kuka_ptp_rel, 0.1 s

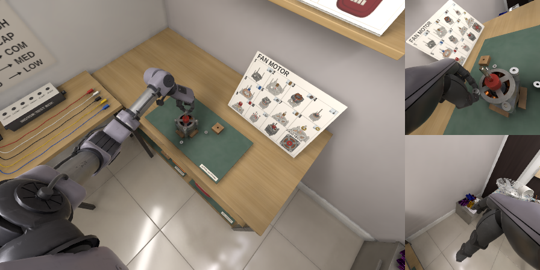R joints -3 7 135 -21 -100 67, 402 -362 246, 31 13 -94, 38 -92 0, 96, tips 15 -12 123, 26 105 124, 5 106 125, -16 106 122, -40 102 103. L joints 18 35 79 62 -75 -51, 524 442 101, 0 0 -100, -72 69 0, 2, tips 13 -34 124, 21 -57 125, 5 -45 63, -12 -42 56, -28 -40 51. Torso joints 480. Base. Head 43 63. Camera 206 43 833, 33 31 -89, 68 -73 0

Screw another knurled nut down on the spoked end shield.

L: GRIP(1.1)
L: SET_thumb({thumb_x -1.0, thumb_y 4.5, thumb_z 1.5})
L: SET_index({index_x 0.5, index_y -4.3, index_z 1.6})
L: SET_ring({ring_x -0.1, ring_y 1.1, ring_z 1.1})
